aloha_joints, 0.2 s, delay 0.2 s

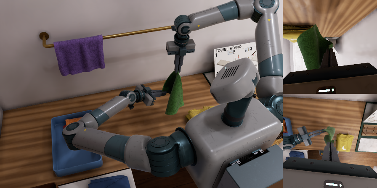R joints 126 26 -114 109 -61 75 88, 533 -97 1212, 0 0 -100, -27 -96 0, 3. L joints 63 38 -85 106 98 -22 -36, 584 -56 1010, 14 -90 -41, 99 15 1, 3. Torso joints 807. Base. Camera -296 489 2099, 62 -29 -73, -42 -91 0
[1.098, 0.658, -1.480, 1.846, 1.716, -0.390, -0.627, 0.02, 2.196, 0.458, -1.985, 1.904, -1.069, 1.311, 1.532, 0.03, 0.807, 0.000, 0.000, 0.000]

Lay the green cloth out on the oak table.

[1.169, 0.738, -1.453, 1.856, 1.834, -0.612, -0.719, 0.02, 2.158, 0.464, -1.933, 1.917, -1.100, 1.340, 1.279, 0.01, 0.807, 0.000, 0.000, 0.000]
